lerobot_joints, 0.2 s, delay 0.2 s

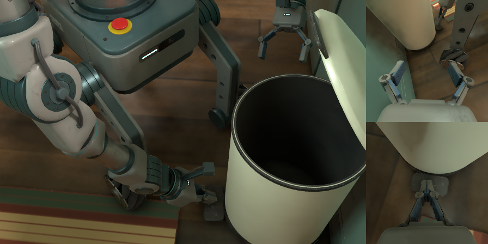R joints 52 11 -104 35 -122 -15 -12, 372 -57 39, 32 54 -77, 86 -51 0, 0. L joints 1 11 23 75 91 -70 36, 269 287 192, 46 -71 -53, -89 -35 -29, 96. Torso joints 13. Base. Camera 655 -346 913, -46 36 -81, 66 75 -4
{"right_j1.pos": 51.9, "right_j2.pos": 11.3, "right_j3.pos": -103.6, "right_j4.pos": 35.1, "right_j5.pos": -121.8, "right_j6.pos": -14.8, "right_j7.pos": -11.6, "right_grip.pos": 0, "left_j1.pos": 1.3, "left_j2.pos": 10.8, "left_j3.pos": 22.6, "left_j4.pos": 74.6, "left_j5.pos": 90.7, "left_j6.pos": -69.9, "left_j7.pos": 35.5, "left_grip.pos": 100, "t1.pos": 13.2, "forward.pos": 0.0, "left.pos": 0.0, "turn_left.pos": 0.0}

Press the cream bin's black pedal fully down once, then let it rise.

{"right_j1.pos": 52.5, "right_j2.pos": 7.2, "right_j3.pos": -110.3, "right_j4.pos": 27.3, "right_j5.pos": -123.5, "right_j6.pos": -18.0, "right_j7.pos": -3.1, "right_grip.pos": 0, "left_j1.pos": 1.3, "left_j2.pos": 10.8, "left_j3.pos": 22.6, "left_j4.pos": 74.9, "left_j5.pos": 90.7, "left_j6.pos": -69.9, "left_j7.pos": 35.7, "left_grip.pos": 100, "t1.pos": 12.5, "forward.pos": 0.2, "left.pos": 0.0, "turn_left.pos": 0.0}
